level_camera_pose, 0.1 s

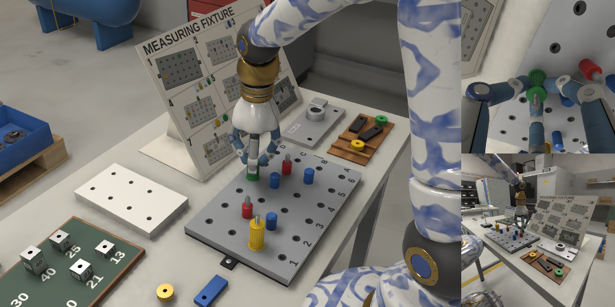R 43 534 691, -1 100 0, 81 0 -58, 20, tips 0 -18 146, 13 9 146, -18 8 146. Base. Camera 593, 0 60 80, 100 1 0
R511634423499600500581500442020t500500500i500500500m500500500 B500500500

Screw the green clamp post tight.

R511634422499600500590500457021i501501500
